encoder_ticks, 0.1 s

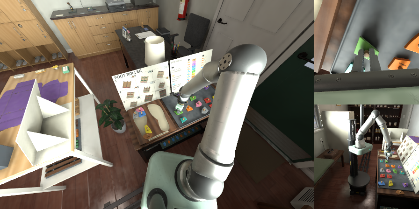R joints 7 37 19 120 -25 26 -37, 469 67 36, 0 0 -100, 92 -38 0, 11. Torso joints 492. Base. Head 10 54. Camera 5 162 734, 58 10 -81, 17 -99 0
2126,2465,2259,3418,1765,2347,1630,11,492,0,0,2048,2158,2663

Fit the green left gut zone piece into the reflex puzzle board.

2139,2424,2282,3426,1789,2380,1626,0,492,0,0,2048,2158,2663
